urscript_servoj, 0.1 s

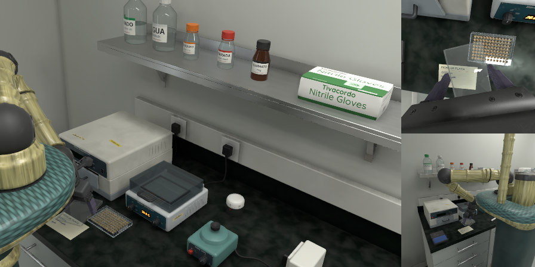R joints -66 84 -30 145 162 63 56, 309 134 986, 29 10 -95, 36 -93 2, 86. Torso joints 984. Camera -287 -762 1796, 71 53 -46, 62 -78 6
servoj([-1.1565, 1.4619, -0.5204, 2.5335, 2.8203, 1.0921, 0.9718])
rq_move(55)
set_torso([0.984])

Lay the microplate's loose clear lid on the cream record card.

servoj([-1.2525, 1.5092, -0.4882, 2.5018, 2.8424, 1.1177, 0.9233])
rq_move(67)
set_torso([0.983])
